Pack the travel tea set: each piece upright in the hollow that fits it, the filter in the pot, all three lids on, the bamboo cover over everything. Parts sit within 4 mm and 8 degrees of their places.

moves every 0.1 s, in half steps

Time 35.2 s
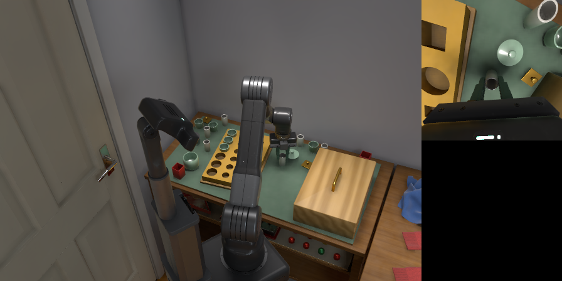C541 R547846606500600500600500497028e517716555

R497484501
R494458503500500500493
R482436516500500500504
R464428533
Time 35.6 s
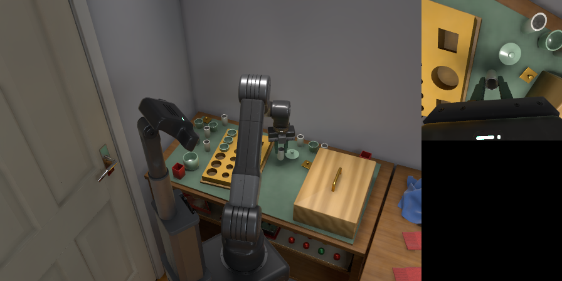C541 R544836609500600500600500497028e515712552

R446438550
R433456564
R428474570
R427488572
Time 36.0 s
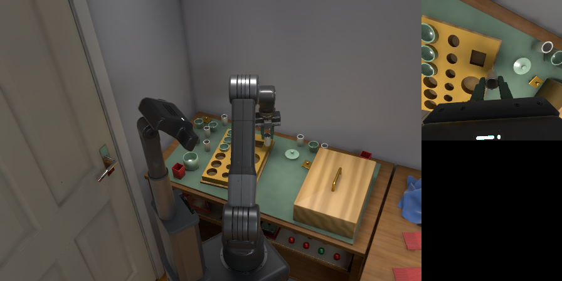C541 R530828623501600500600499497028e506712553

R424494573
R424498573
R429500568
R437502561
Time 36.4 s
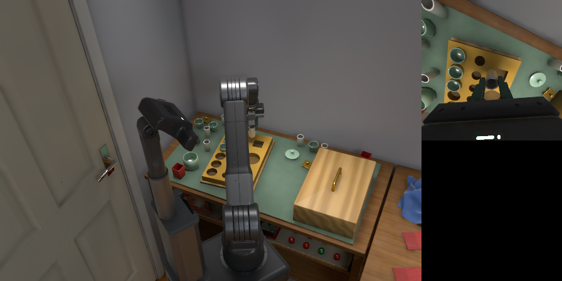C541 R516828638501600500600499497028e498720561

R450502546
R469502528
R483500514
R492502507
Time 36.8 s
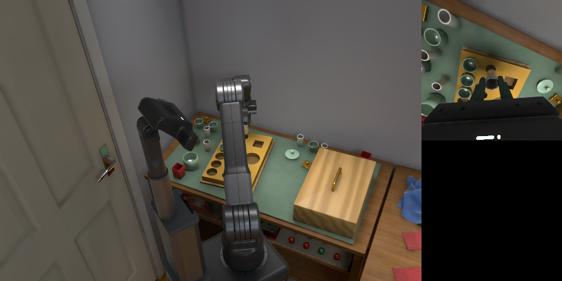C541 R509829645500600500600500497028e494726565

hold
R497500501
hold
R499498497
hold
